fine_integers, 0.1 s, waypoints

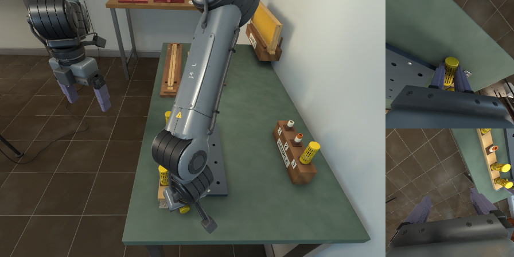R 391 36 221, 0 0 -100, 0 100 0, 94. L 489 339 19, -19 -18 -97, 68 -73 0, 25. Base. Camera 732 436 576, -67 -20 -71, -31 95 3
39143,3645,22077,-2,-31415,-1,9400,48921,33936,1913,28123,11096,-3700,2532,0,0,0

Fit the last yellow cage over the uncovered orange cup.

39145,3629,22138,-1,-31415,0,9400,48919,33937,2614,28119,11094,-3667,0,-17,13,0
